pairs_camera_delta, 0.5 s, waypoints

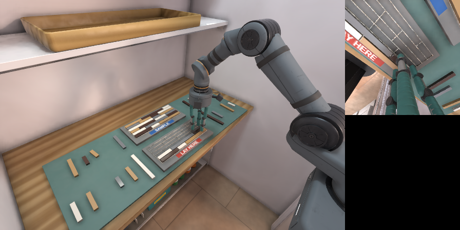R 125 56 854, 1 82 57, -69 -40 60, 35. Camera 612, 4 -79 -61

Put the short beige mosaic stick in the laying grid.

position x=-176 y=+26 z=-70 rotation rx=+0.0 ry=+6.6 rz=+24.3 grip=+3
